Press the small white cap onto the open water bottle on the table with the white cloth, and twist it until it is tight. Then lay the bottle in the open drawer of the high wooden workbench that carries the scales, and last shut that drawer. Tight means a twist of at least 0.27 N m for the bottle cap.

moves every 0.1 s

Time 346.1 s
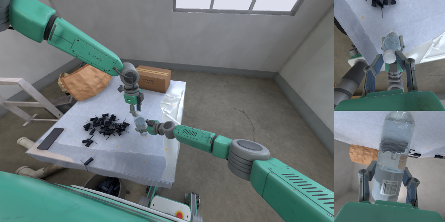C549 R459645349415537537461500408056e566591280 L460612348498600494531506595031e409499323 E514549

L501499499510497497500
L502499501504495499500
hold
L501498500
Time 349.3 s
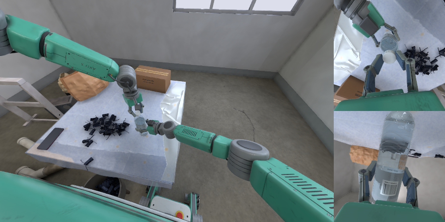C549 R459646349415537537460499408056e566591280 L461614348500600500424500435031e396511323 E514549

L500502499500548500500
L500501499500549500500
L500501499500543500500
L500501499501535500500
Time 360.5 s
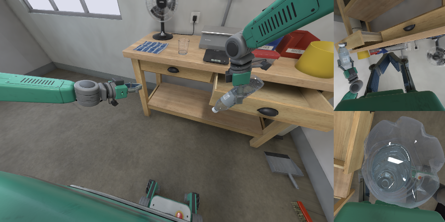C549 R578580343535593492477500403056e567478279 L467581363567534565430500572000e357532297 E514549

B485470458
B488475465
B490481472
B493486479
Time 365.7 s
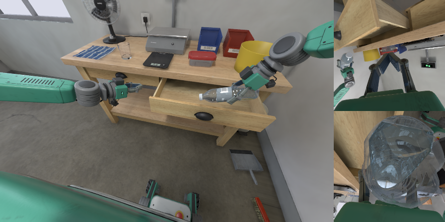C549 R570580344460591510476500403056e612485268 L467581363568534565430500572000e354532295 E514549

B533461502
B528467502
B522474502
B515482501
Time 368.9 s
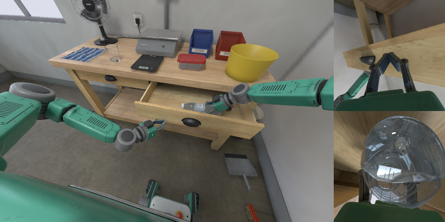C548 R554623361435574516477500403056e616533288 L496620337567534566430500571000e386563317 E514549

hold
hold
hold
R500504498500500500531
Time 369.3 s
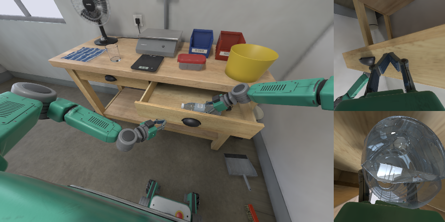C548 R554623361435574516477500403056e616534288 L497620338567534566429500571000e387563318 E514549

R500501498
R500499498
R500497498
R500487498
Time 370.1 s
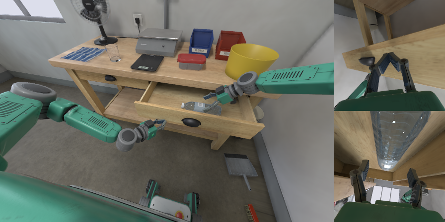C549 R553605360435574516476500403088e618522285 L497620337567535566430500571000e387563317 E514549

R501447498 L501499500
R505449494 L502499506
R511453487 L503499512
R520462477 L504498514
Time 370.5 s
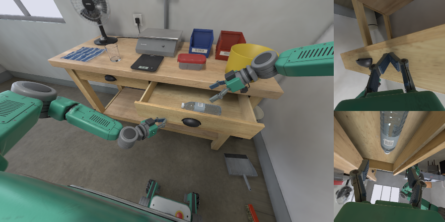C549 R556585357435574516476501403088e621507279 L497621341567534566430500571000e388563318 E514549

R526472471 L505498514
R524482473 L505498517
R518489480 L507498523e505497504
R510495489 L508498530
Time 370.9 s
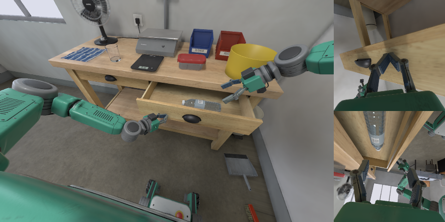C548 R565579347435574516476501403088e629500269 L499621349567535566430500571000e389561320 E514549

L509498535
L510498538
L510498538
L509498538e513499506
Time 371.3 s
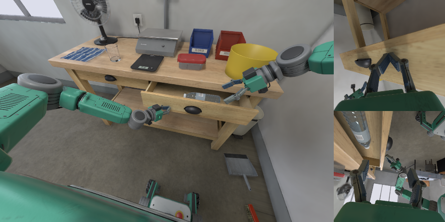C549 R565579347435574516477500403088e630500268 L503621365567535566430500571000e394558323 E514549

L509498537
L509498537
L509498537
L509498538
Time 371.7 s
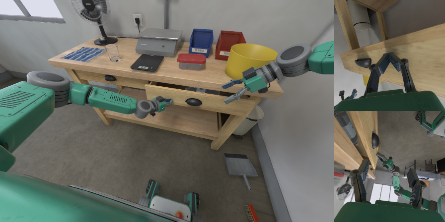C549 R565578347435574516477500403088e630500268 L507620381567535566430500571000e400558326 E514549

L509498537
L509498537
L509499536e521509503
L508499532
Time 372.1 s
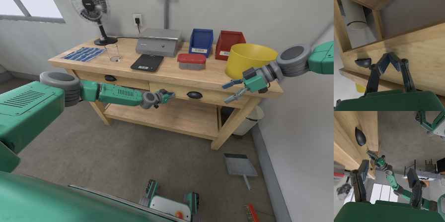C549 R565579347435574516477500403088e630500268 L511621397567535566430500571000e408559328 E514549

L506499525
L504498518
L503498513
L502499509
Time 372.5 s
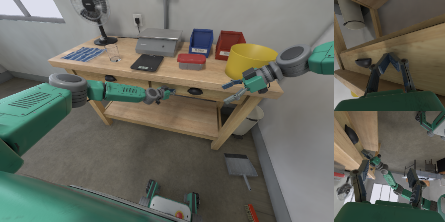C549 R565579347435574516477500403088e630500268 L513621404567535566430500571000e413561328 E514549

L502499506
L502499508
L502499509
hold
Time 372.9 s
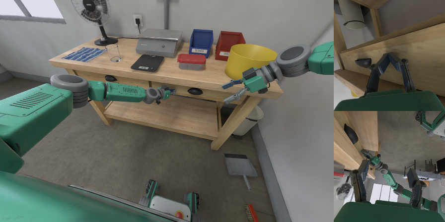C548 R566578347435574516477500403088e630500268 L513621405567535566430500571000e414561329 E514549

L502499509
hold
hold
hold
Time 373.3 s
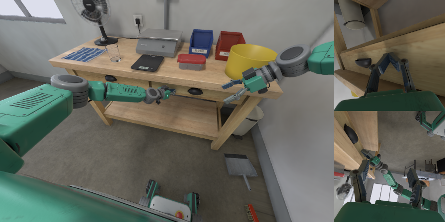C548 R566579347435574516477500403088e630500269 L513621405567534566430500571000e415562329 E514549

hold
R501500502
R501501503
hold
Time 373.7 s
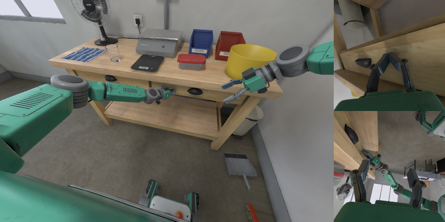C548 R566579348435574516477500403088e630501269 L513621405567534566430500571000e415562329 E514549

hold
L502498508500499500540
L500499500500499500540
L498499489500499500540
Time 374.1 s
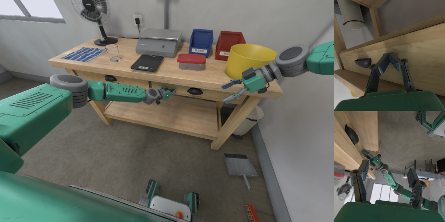C549 R565579348435574516477500403088e629501268 L513621404567534566429500571003e414561328 E514549

L494498473500500500540
L490497461500500500540
L489498456500500500521e477497495
L490498458
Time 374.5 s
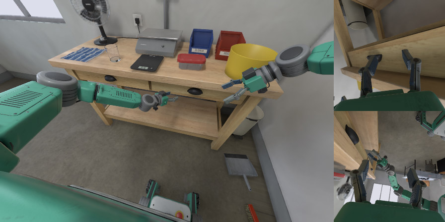C549 R565579348435574516477500403088e629500268 L509621389566534567429500571060e406558327 E514549

L492499466
R500498499 L494498476
L497498487
L499499495
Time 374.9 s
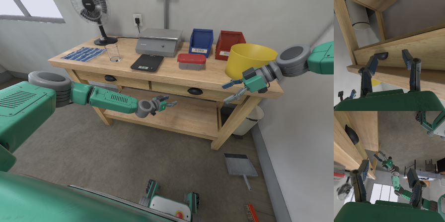C549 R566579348435574516477500403088e630500268 L507620380566534567429500571060e401558326 E514549

hold
hold
hold
L500498499
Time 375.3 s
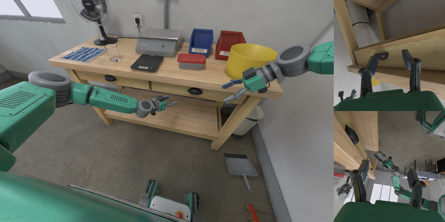C549 R566579348435574516477500403088e630500268 L507621380566534566429500571060e401558326 E514549

hold
hold
hold
hold
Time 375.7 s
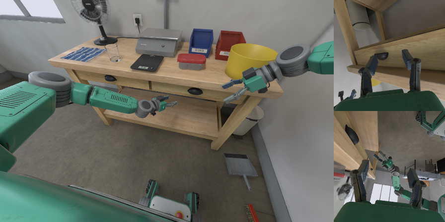C549 R566579348435574516477500403088e630500268 L507621380566534566429500571060e401558326 E514549

done
